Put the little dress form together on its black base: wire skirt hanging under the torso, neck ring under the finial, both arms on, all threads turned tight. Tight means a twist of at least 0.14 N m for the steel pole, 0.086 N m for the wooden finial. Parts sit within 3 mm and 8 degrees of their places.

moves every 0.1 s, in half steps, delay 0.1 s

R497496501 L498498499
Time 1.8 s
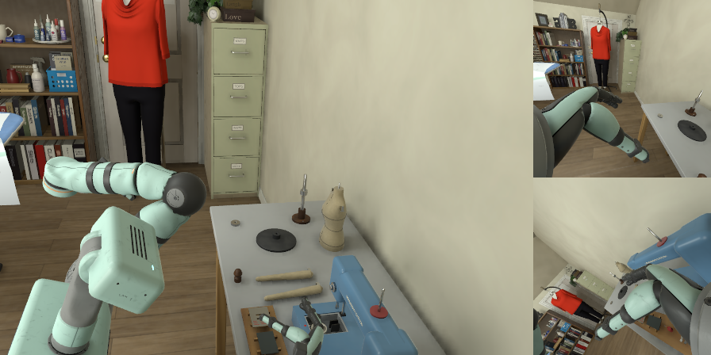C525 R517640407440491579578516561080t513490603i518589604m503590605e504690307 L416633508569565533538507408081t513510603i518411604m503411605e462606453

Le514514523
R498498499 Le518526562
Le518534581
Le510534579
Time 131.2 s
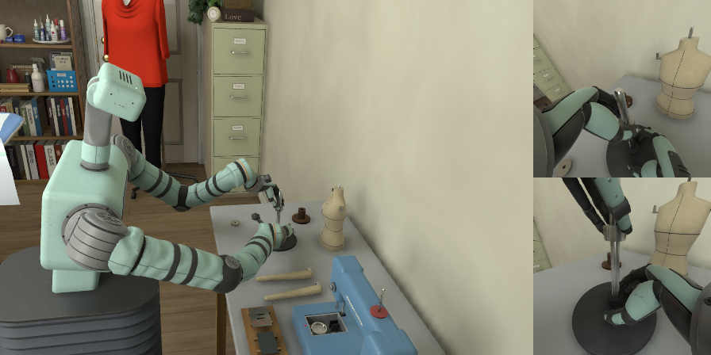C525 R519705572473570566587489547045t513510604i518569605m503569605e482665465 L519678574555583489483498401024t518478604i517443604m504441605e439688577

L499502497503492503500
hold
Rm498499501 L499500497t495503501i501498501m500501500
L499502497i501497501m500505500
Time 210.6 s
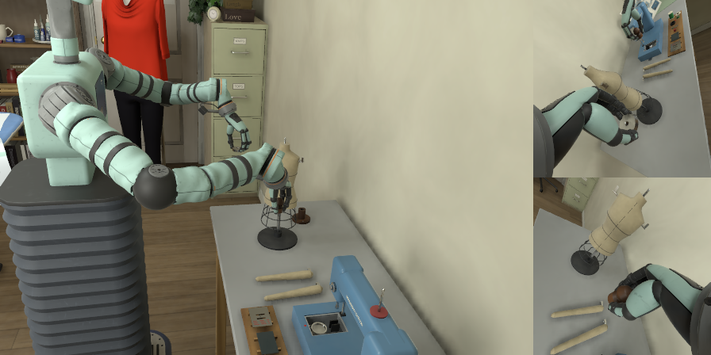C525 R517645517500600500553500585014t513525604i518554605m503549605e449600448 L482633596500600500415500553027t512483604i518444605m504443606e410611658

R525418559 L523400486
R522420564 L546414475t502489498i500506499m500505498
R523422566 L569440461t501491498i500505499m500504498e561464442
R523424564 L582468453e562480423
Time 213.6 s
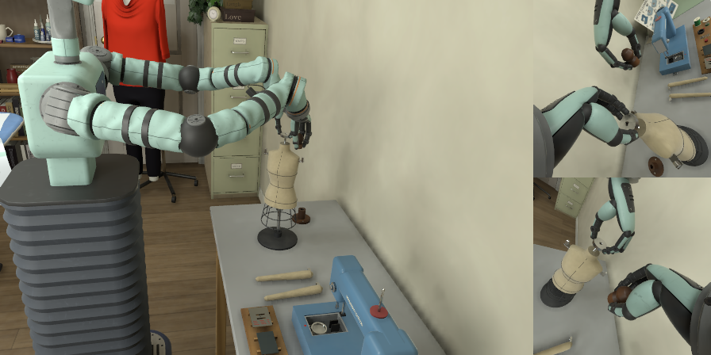C525 R529610545501600500553500585014t513524604i518553605m503549605e466582476 L521614575500600501415500553028t513484604i518444605m504443605e439587622

L496502501
L497500503
L495502503
L496504501
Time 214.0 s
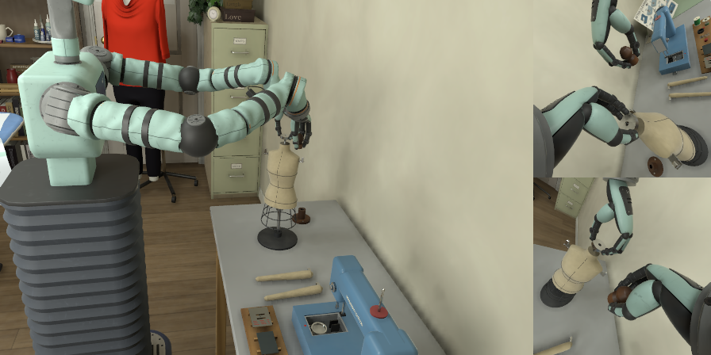C525 R529610545501600500553500585014t513524604i518553605m503549605e466582476 L521615575500600501415500553028t513484604i518444605m504443605e439588622

L497504501
L497504501
L496506501
L496506501
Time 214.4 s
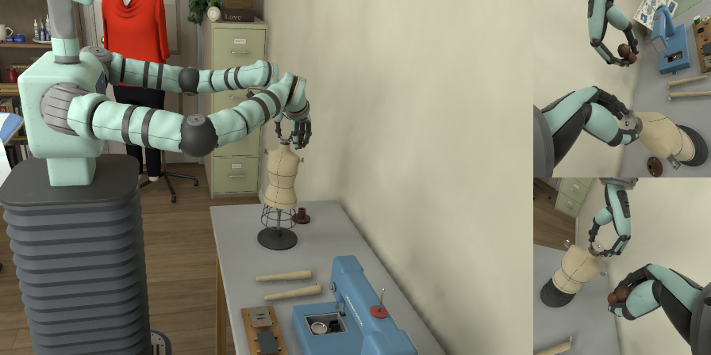C525 R529610545501600500553500585014t513524604i518553605m503549605e466582476 L521617575500600501415500553028t513484604i518444605m504443605e439589622

L496506501
L496506501
L496504501
L495504503
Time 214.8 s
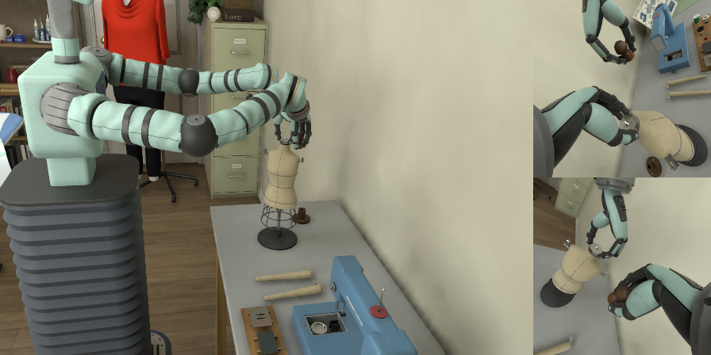C525 R529610545501600500553500585014t513524604i518553605m503549605e466582476 L521619575500600501415500553028t513484604i518444605m504443605e438590622

Rt502511497m500499500 L496502501
L497500501
hold
Rt502509498i499493498m500499500
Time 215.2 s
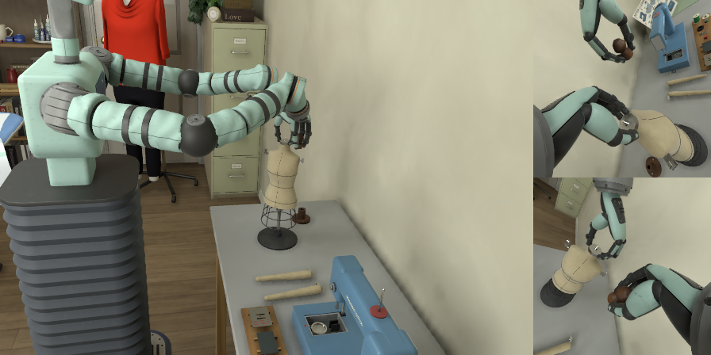C525 R529610545501600500553500585014t513524604i518553605m503549605e466582476 L521620575500600501415500553028t513484604i518444605m504443605e438591622

Rt502507498i499495498
hold
Rt501507498 Lt501493499i500503499m500503499
Lt500498500i500501500m500501500
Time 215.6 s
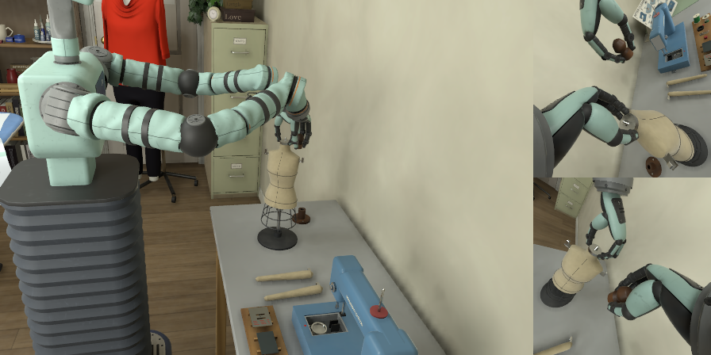C525 R529610545501600500553500585014t514524604i518554605m503549606e466582476 L521620575500600501415500553028t513484604i518444605m504443605e438591622

Lt500501500i500499500m500499500
Lt500501500i500499500m500498500
Lt500502500i500498500m500498500
Lt500502500i500497500m500497500
L496496501t500505500i500493500m500493500
Li500492500m500492500
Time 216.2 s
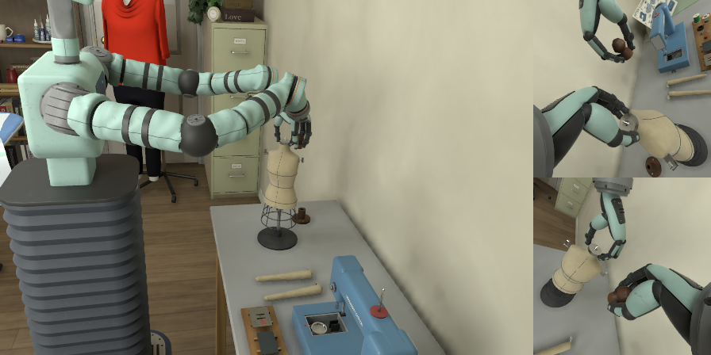C525 R529610545501600500553500585014t514524604i518554605m503549606e466582476 L521620575500600501415500553036t513488605i518439605m504439606e438591622

Rt499507499 Lt500502500
Lt500499500m500498500
Li499499500
hold
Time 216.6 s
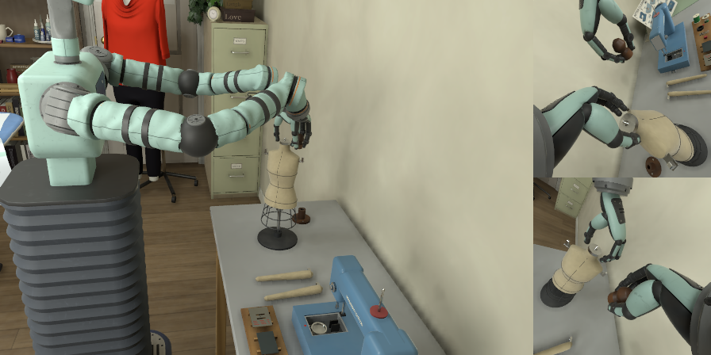C525 R529610545501600500553500585014t513524605i518554605m503549606e466582476 L521620575500600501415500553043t513489605i518434605m504433606e438591622

L496492501t500499500
L496474501
L496454501
L495450503
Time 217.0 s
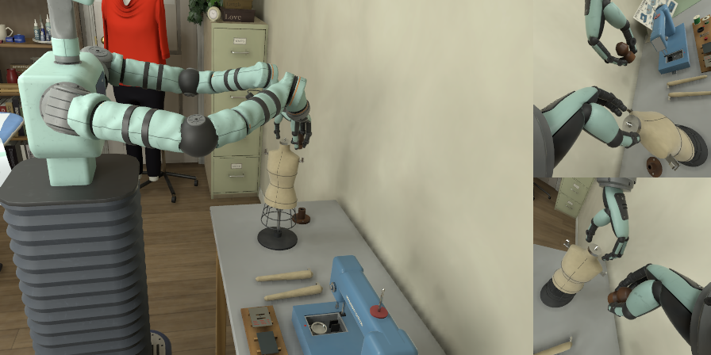C525 R529610545501600500553500585014t513524605i518554605m503549606e466582476 L521615575500600501415500553042t513488605i517434605m504433606e439588622

L497458503
Rt501508498 L497476501
Ri500494498
hold
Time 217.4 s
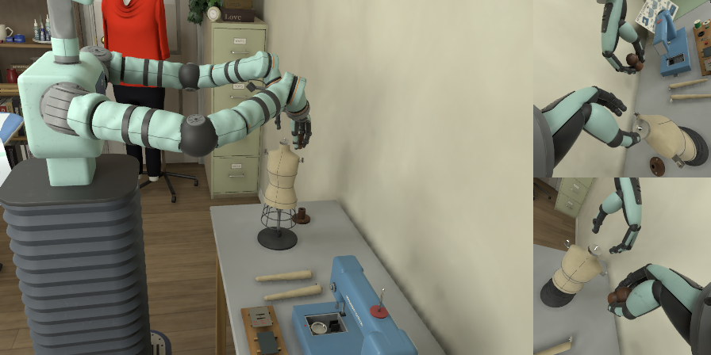C525 R529610545501600500553500585014t513524605i518554605m503549606e466582476 L521610575500600501415500553042t513488605i517434605m504433606e439585622

hold
hold
hold
L493496502
hold
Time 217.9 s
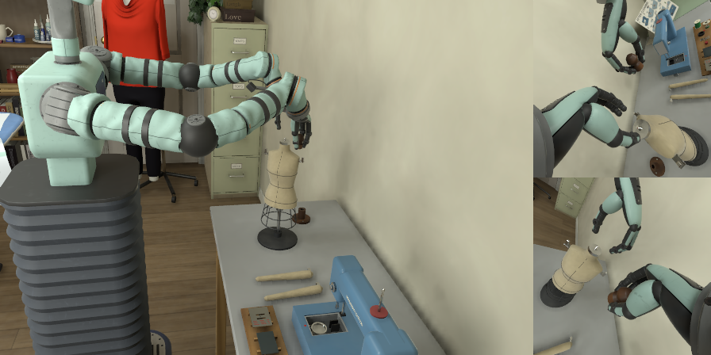C525 R529610545501600500553500585014t513524605i518554605m503549606e466582476 L520610575500600501415500553042t513488605i517434605m504433606e439585622

hold
hold
L472498497t500505500i500494500m500495500
L444498491t500511500i500489500m500489500
L423498486498498499500t500516500i500485500m500484500
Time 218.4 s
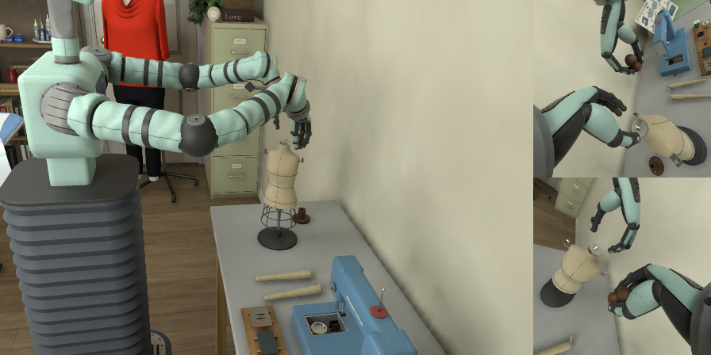C525 R529610545501600500553500585014t513524605i518554605m503549606e466582476 L518610575500600501415500553044t513489605i517432605m504432606e438586624

L406502485494496500500t500517499i500487500m500483500
L405512488485492501500t500513498i500491499m500487499
L411522495477486501500i500493498
L434528502472482502500i500496499
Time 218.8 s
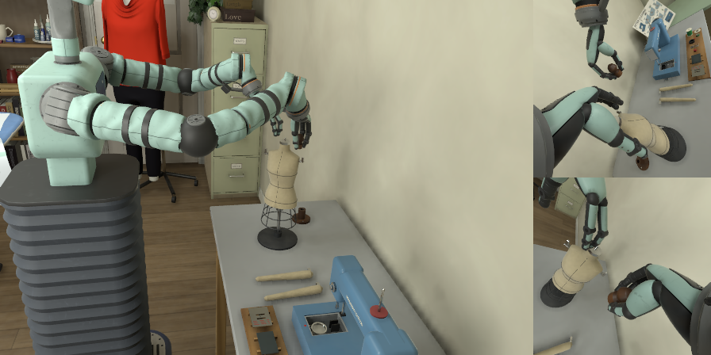C525 R528610545501600500553500585014t513524605i518554605m503549606e466582476 L498612571502600494413505549081t513509604i518415605m503412605e431597640

L454530506470482503500t500501500
L469530511468482502500
L477530512468482500500
L483530513470480501500
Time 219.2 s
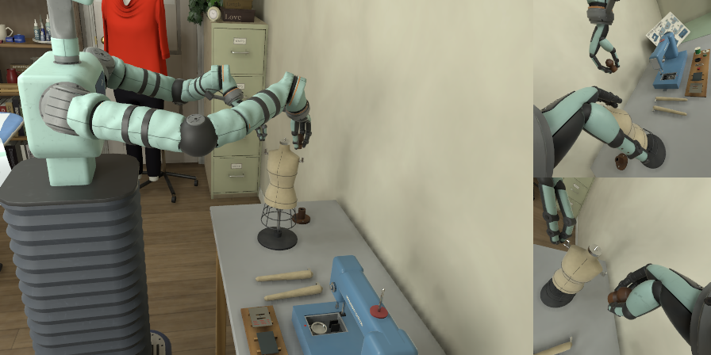C525 R529610545501600500553500585014t513524605i518554605m503549606e466582476 L490618572504597475407513536081t512511603i518411604m503410605e424606646

L487530513470480501500
L487530513469480498500
L487532513469480498500
L489532513471480499500
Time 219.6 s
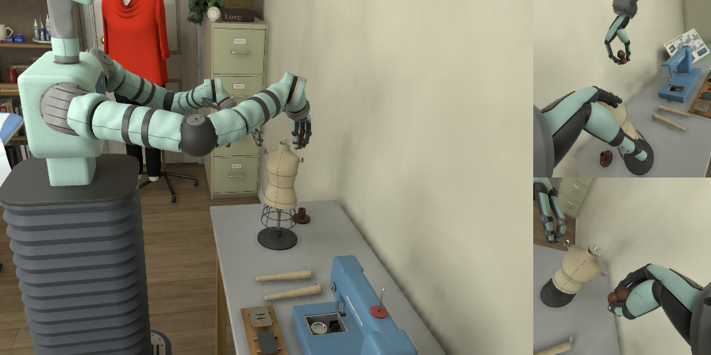C525 R529610545501600500553500585014t513524605i518554605m503549606e466582476 L487624574510588454403520517081t512511603i518411604m503410605e413619649

L490532511471482499500
Rt502509497i499494499 L490532511469482498500
L487532513468480500500
L488532511470480501500
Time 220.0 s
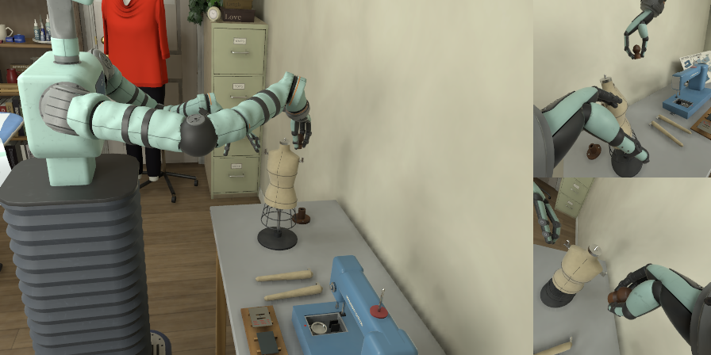C525 R529610545501600500553500585014t513525604i518554605m503550606e466582476 L486632576518575437402522498081t512511603i518411604m503410605e401631648

L488532511471480499500
Rt500507498i499492498 L488532511469480498500
L488532511469480498500
L490532511471480499500
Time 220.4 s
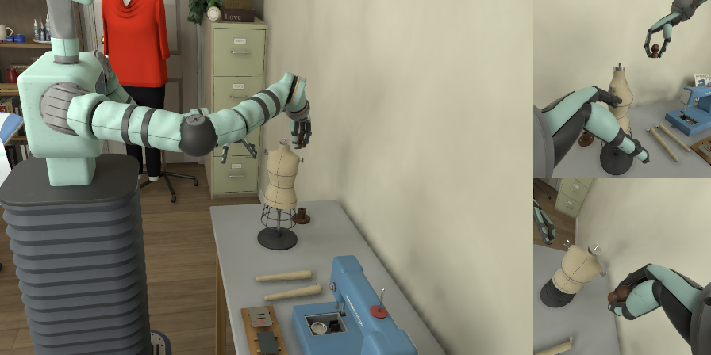C525 R529610545501600500553500585014t514525604i517554605m503550606e466582476 L484640579530557423405519476081t512511603i518411604m503410605e385644640

L492532512471480499500
L496532511469480498500
L500532513469480498500
L510532516471478499500
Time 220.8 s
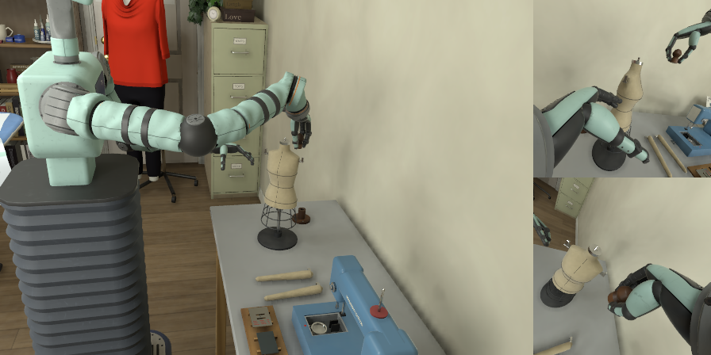C525 R529610545501600500553500585014t514525604i517554605m503550606e466582476 L483646581541540418409513461081t512511603i518411604m503410605e377650633

L526532519471478499500
L552528521475482500500
L574522524479486500500
L583512524487492500500
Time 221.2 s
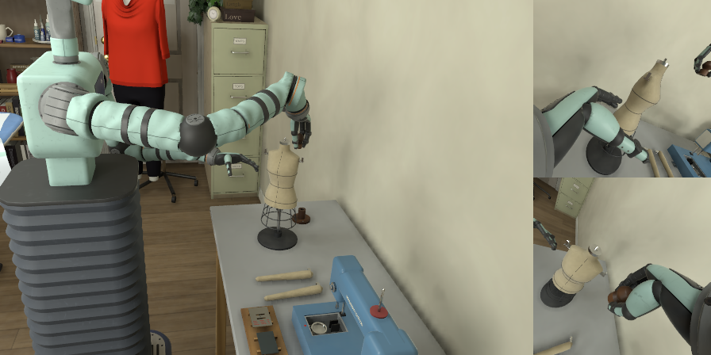C525 R528610545501600500553500585014t514525604i517554605m503550606e466582476 L490652585553522418416503446081t512511603i518411604m503410605e376652625

L581502522496496501500
Rt499508498i500493498m501498499 L562496516
L541494511
L519494506
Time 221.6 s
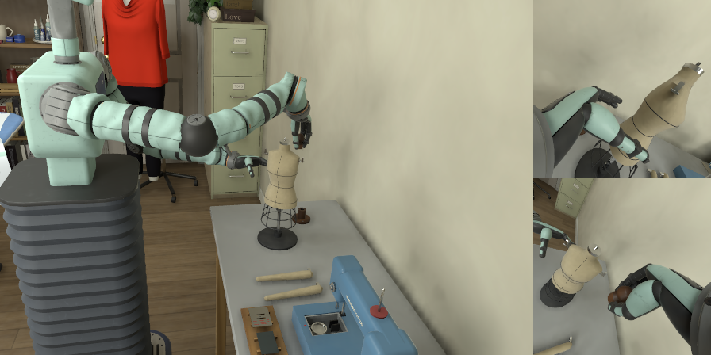C525 R529610545501600500553500585014t514525604i517554605m503550606e466582476 L507654590556517419418499443081t512511603i518411604m503410605e391647628

hold
Rm500498499
hold
hold
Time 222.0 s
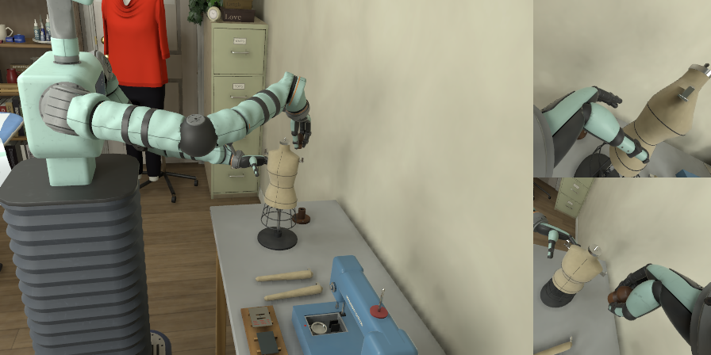C525 R528610545501600500553500585014t513525604i517554605m504550606e466582476 L510654591556518419418500443081t512511603i518411604m503410605e394645629

hold
L499496497
Rt501509498i500492498 L499496496
hold
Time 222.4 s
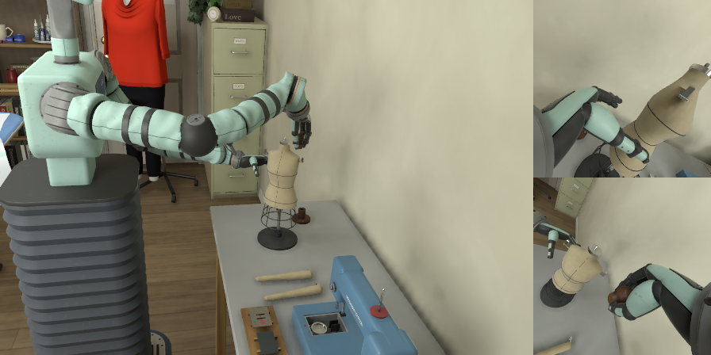C525 R529610545501600500553500585014t513525604i517554605m504550606e466582476 L510654590556518419418500443081t512511603i518411604m503410605e394646628

Rt501510497i500492497
L497498501
hold
R484498505500494500500 L505498491
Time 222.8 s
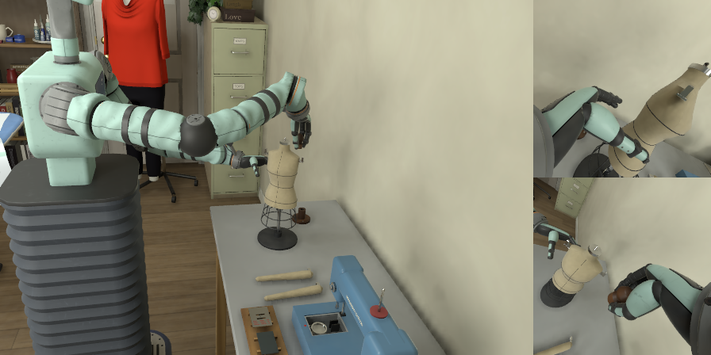C525 R529610545501600500553500585014t513525604i518553605m504550606e466582476 L510654590556518419418500443081t512511603i518411604m503410605e394645628

R462498515500486500500 L515502473
R446498525499476502500 L524506459
R437500534501468503500 L530506451501500498500
R442500544502464501500 L529506455
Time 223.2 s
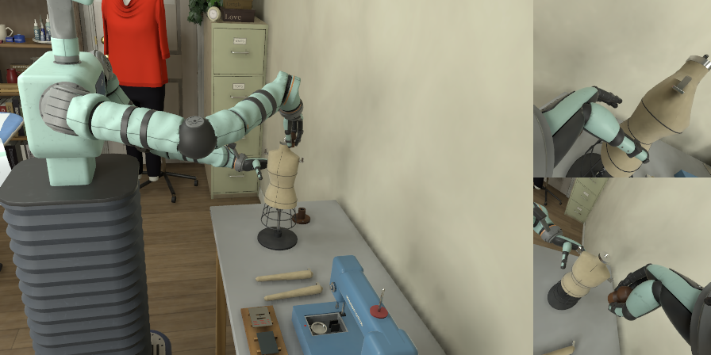C525 R520611549500600499541500591014t513525604i518553605m504550606e465583474 L514656584556517419418500443081t512511603i518411604m503410605e401644622

R456500551500462500500 L521504467
R475500559499462502500 L512502481
R492498565501462503500 L504498493
R511498564502464501500
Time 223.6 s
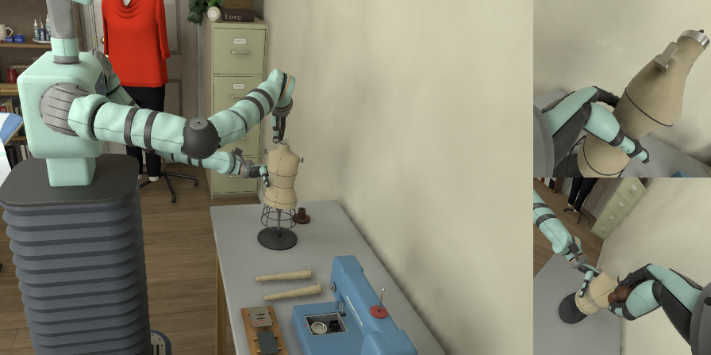C525 R513611559500600500517500598014t513525604i518553605m504550606e467585481 L519657577556517419418501443081t512511603i518411604m503410605e405642617

R526498563501466498500
R531498554501472498500
R527498540501480498500
R515498524499488497500
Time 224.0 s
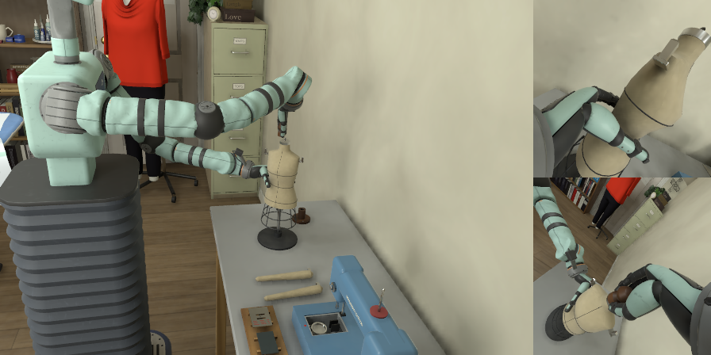C525 R518612572499600501492499600014t513525604i518553605m504550606e467580505 L519657577556517419418500443081t512511603i518411604m503410605e405642617

hold
R496496499
Rt502510498m500497499
hold
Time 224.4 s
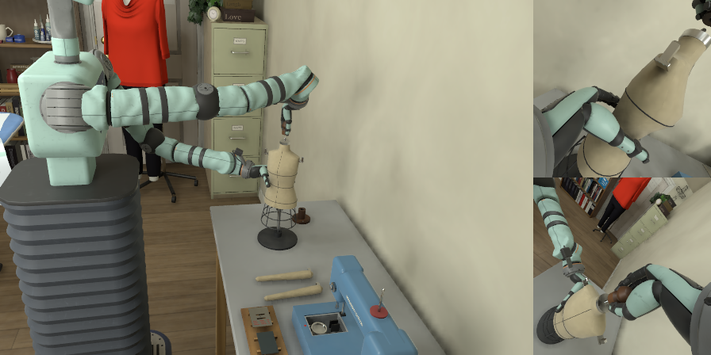C525 R520612576500600500486500599014t513525604i518553605m504550606e464575517 L519657578556517419418500443081t512511603i518411604m503410605e404642617

hold
hold
R494498498
hold
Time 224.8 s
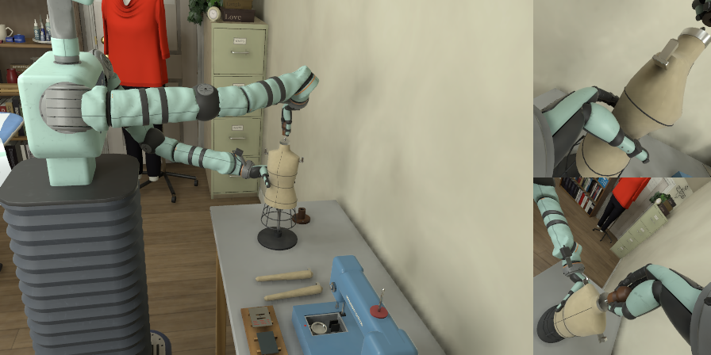C525 R521612576500600500486500599014t514525605i518553605m504549605e464575517 L519657577556517419418500443081t512511603i518411604m503410605e405642617

R493496496
hold
hold
hold
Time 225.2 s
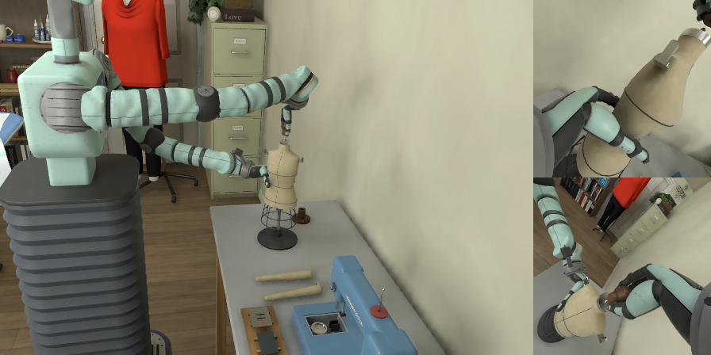C525 R521612575500600500486500599014t514525605i518553605m504549605e464576516 L519657577556517419418500443081t512511603i518411604m503410605e404642617

R496500499501500498500
R496502501501500496500
R494504500501500496500
R494504498501500496500
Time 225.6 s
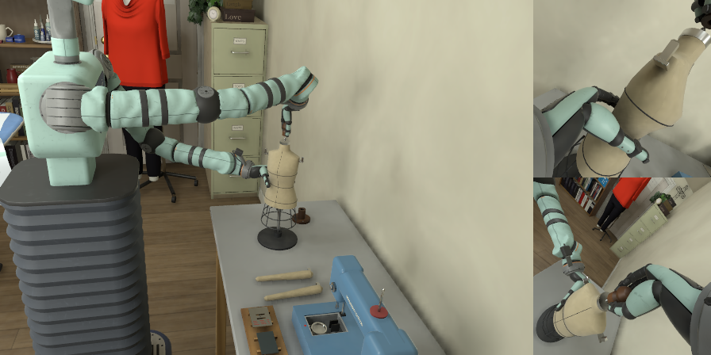C525 R521612576501600501486499599014t514525605i518553605m504549605e465577515 L519657577556517419418500443081t512511603i518411604m503410605e405642617

R494504498
R496502499
R496502499
R494502498
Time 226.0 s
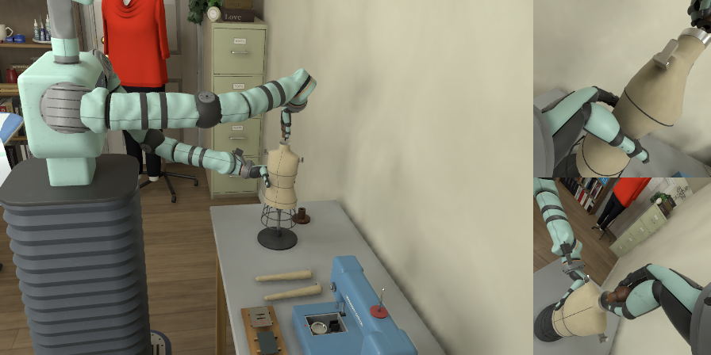C525 R521614576503600501486499599014t514525605i518553605m504549605e465579513 L519657577556517419418500443081t512511603i518411604m503410605e405642617

R494502498
R494504498
R494506498
R496506499
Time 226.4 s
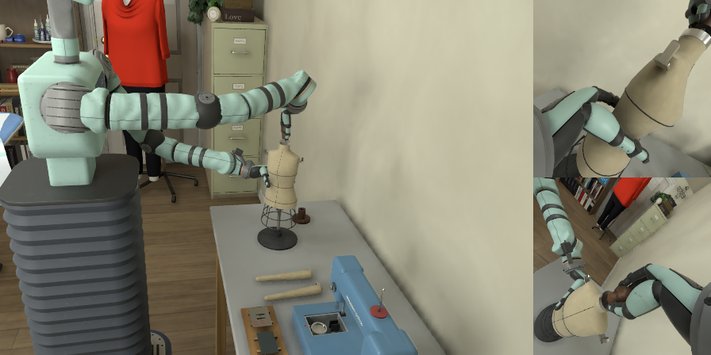C525 R521615576503600501486499599014t514525605i518553605m504549605e465579513 L519657577556517419418500443081t512511603i518411604m503410605e405642617

R496504499
hold
R494498498
hold
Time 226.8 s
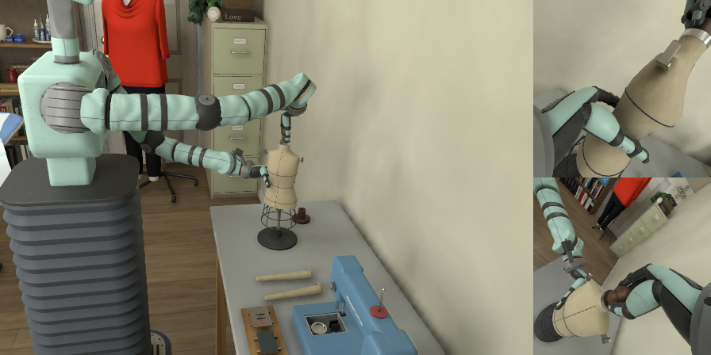C525 R521617576503600501486499599014t514525605i518553605m504549605e465580513 L519657577556517419418500443081t512511603i518411604m503410605e405642617

hold
hold
Lt500495501i500505501m500506500
hold
Lt500495501i500505500m500506500
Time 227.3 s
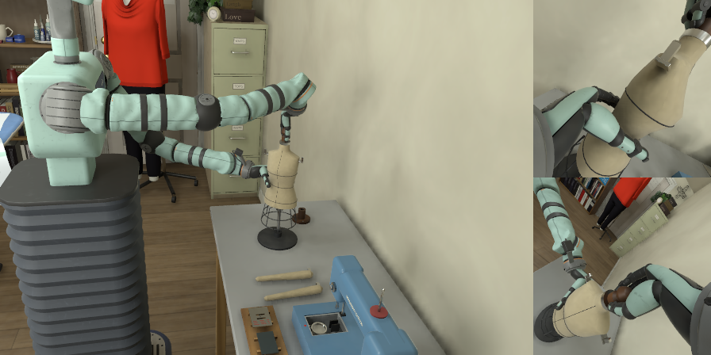C525 R521617576503600501486499599014t514525605i518553605m504549605e465580513 L519657577556517419418500443081t513508604i517414605m503413605e405642617

Lt500494500i500505500m500506500
Lt500494500i500505500m500506500
Lt500495500i500505500m500506500
Lt500495500i500505500m500505500
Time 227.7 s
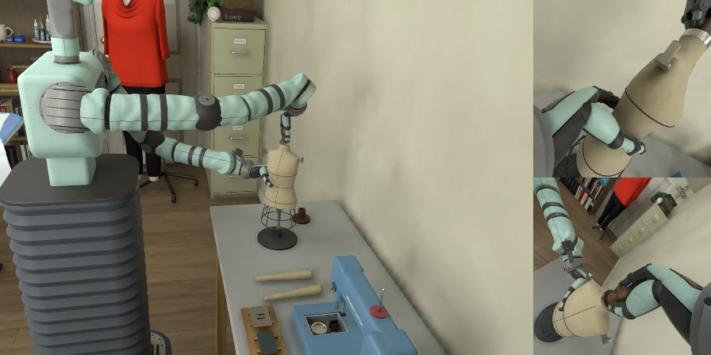C525 R521617576503600501486499599014t514525605i518553605m504549605e465580513 L519657577556517419418500443067t513501604i517421605m504421605e405642617

Lt500494500i500505500m500505500
Lt500497500i500505500m500505500
Li500501500m500501500
Lt500492500i500505500m500502500
Lt501485500i500508500m500504500
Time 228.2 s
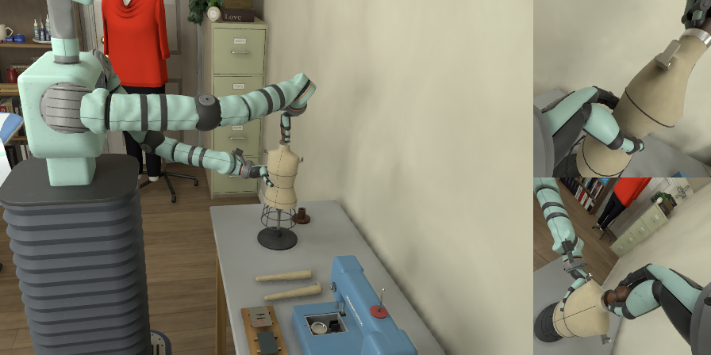C525 R521617576503600501486499599014t514525605i518553605m504549605e465580513 L519657577556517419418500443061t513498604i517425605m504425605e405642617

Rt501511497m500499500 Lt501481500i500511500m500506500
Lt501483500
Lt501482499i500513500m500508499
hold
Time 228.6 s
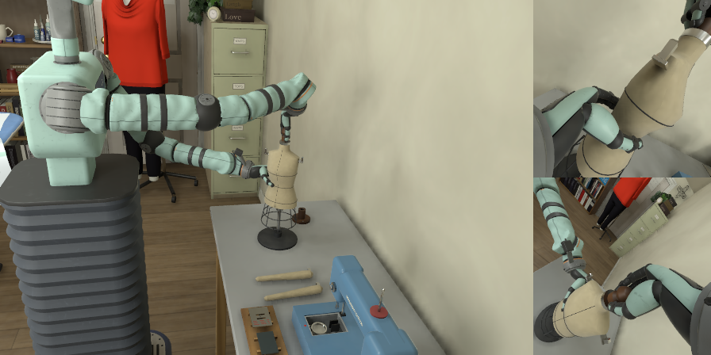C525 R521617576503600501486499599014t514525604i518554605m503549606e465580513 L519657577556517419418500443058t512495604i518426605m504425605e404642617

Lt502483499
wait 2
R499496497499534497500t500511497m500498499
R497498497498570499500
R493498496500586500500
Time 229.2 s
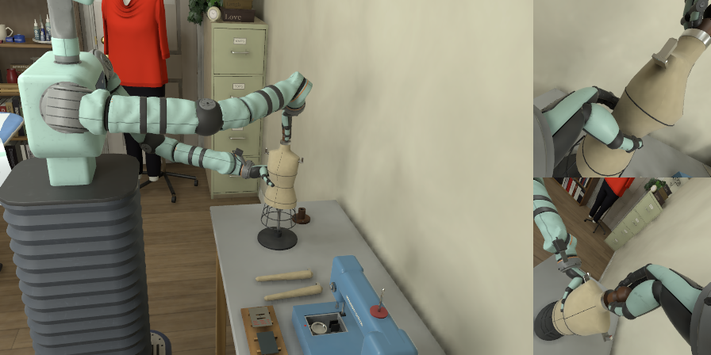C525 R521617576504600499504501600014t513525604i518554605m503549606e466582508 L519657578556517419418500443057t513495604i518426605m504426605e405642617

R495498496503596499500e506484441
R494498498503604499500
R494498500502606501500
R495498503502606501500
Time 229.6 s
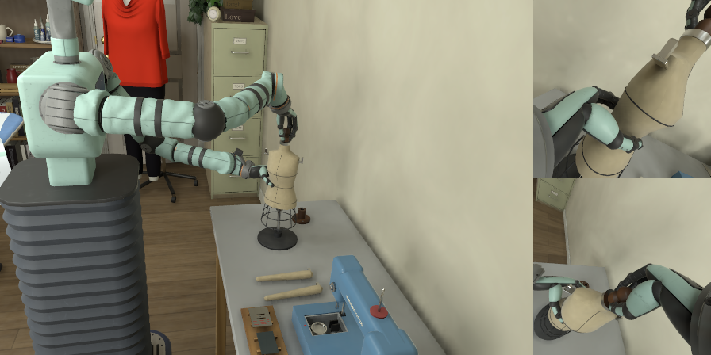C525 R520617575502600497571500571014t512525604i518554605m503550606e468579495 L519657577556517419418501443057t512496604i518426605m504426605e405642617

R497498503500608500500
R497498501498608499500t503511497i499492498
R498498499498608499500
R496498499498604499500
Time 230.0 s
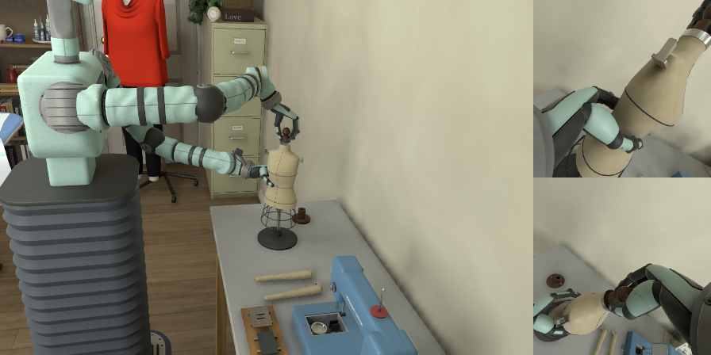C525 R521617575499600497599500487014t513525604i518554605m503549606e466572511 L519657577556517419418500443057t512496604i518426605m504426605e405642617

R494498500498594499500
R494498500498584499500
R494498500498556499500
hold
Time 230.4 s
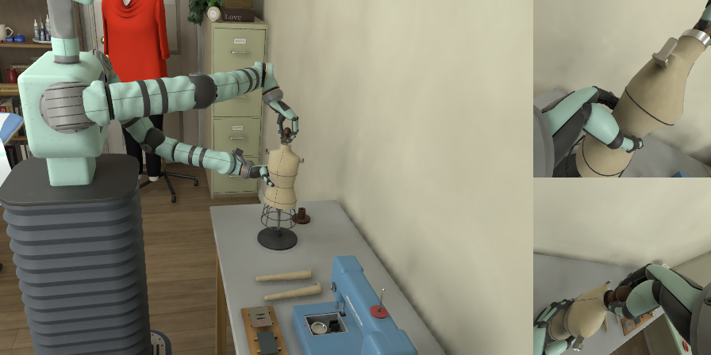C525 R521617575498600497577500437014t513525604i518554605m503549606e459572528 L519657577556517419418500443057t513496604i518426605m504426605e405642617

R493498496500504500500
hold
hold
hold
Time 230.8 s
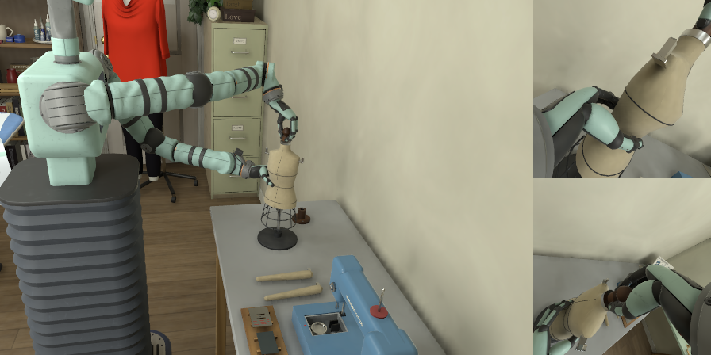C525 R520617575498600497574500433014t513525604i518554605m503549606e456572534 L519657577556517419418500443057t513496604i518426605m504426605e405642617

hold
R494498498
R492498498
hold
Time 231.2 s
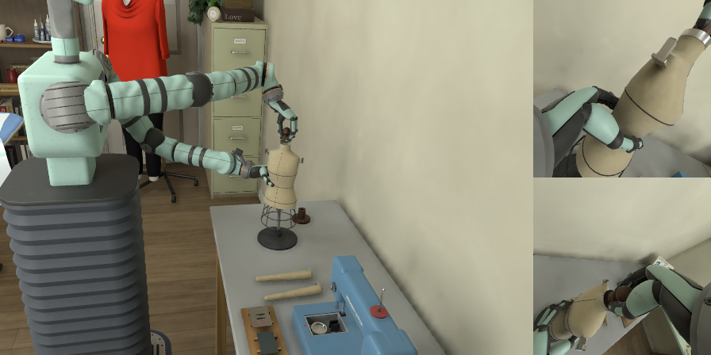C525 R520617576498600497574500433014t513525604i518554605m503549606e456572534 L519657578556517419418500443057t513496604i518426605m504426605e405642617

hold
Rt502509497i499493498
Rt501504499i500497499m500499500
Rt500499500i500501500m500501500
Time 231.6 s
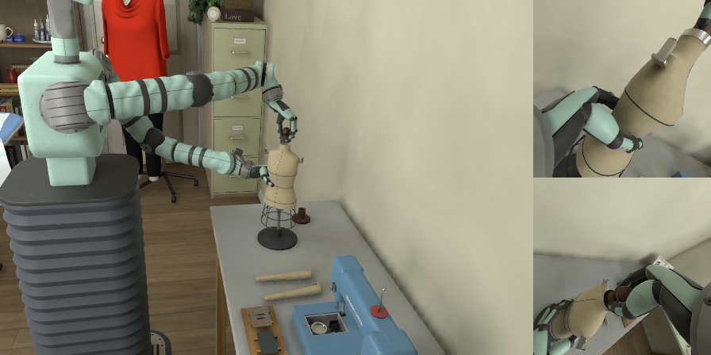C525 R520617576498600497574500433014t514525604i518554605m503549606e456572533 L519657577556517419418500443057t512496604i518426605m504426605e405642617

Rt500499500 Lt503482499
Rt500498500i500502500m500502500
Rt500498500i500502500m500503500
Rt500496500i500504500m500504500
Rt500498500
Ri500501500m500506500
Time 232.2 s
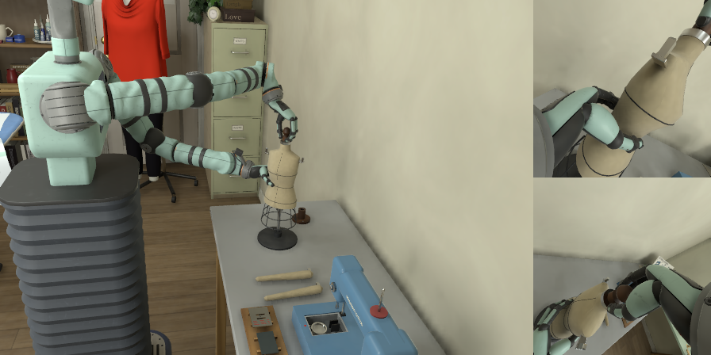C525 R520617576498600497574500433022t513521604i518558605m503553606e456572533 L519657577556517419418500443057t513496604i518426605m504426605e405642617

Ri500499500
hold
Rm500501500
R497496497500498500500t499500500
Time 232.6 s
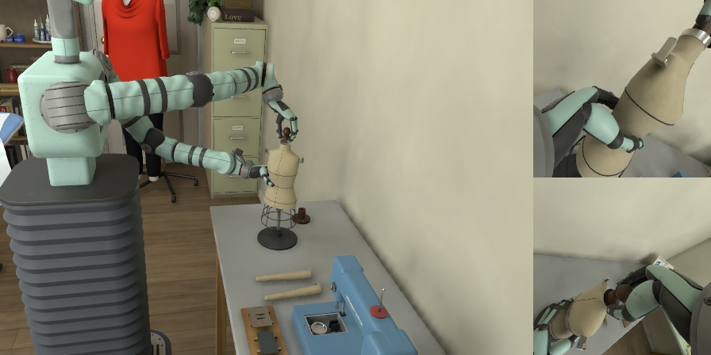C525 R520617576498600497574500433025t513520604i518558605m503559606e456572533 L519657577556517419418500443057t513496604i518426605m504426605e405642617

R497496497500472500500
R495498496500440500500
R496498492502418501500e544492388
R499496491504406501500
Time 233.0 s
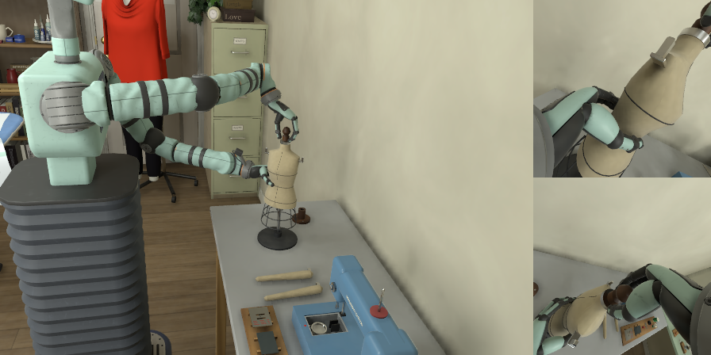C525 R520617576499600496591499458025t512520604i518558605m503559606e461571524 L519657578556517419418500443057t513496604i518426605m504426605e405642617

R497496495504400501500
R497496497502398501500
R496496499502396501500
R498496499504396501500
